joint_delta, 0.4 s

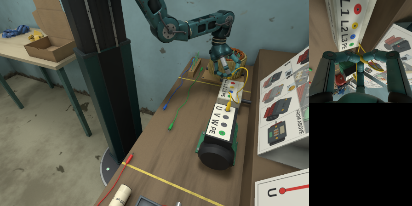R joints -70 21 75 -5 -102 70, 329 365 918, 68 -11 -72, 73 8 68, 11, tips 0 -11 132, 14 8 136, -13 8 136. Torso joints 813. Base. Camera 627 -317 1355, -59 47 -65, 65 76 -5

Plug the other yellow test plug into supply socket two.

R498517447509565526489t500500500i492495494m508495495 B500500500
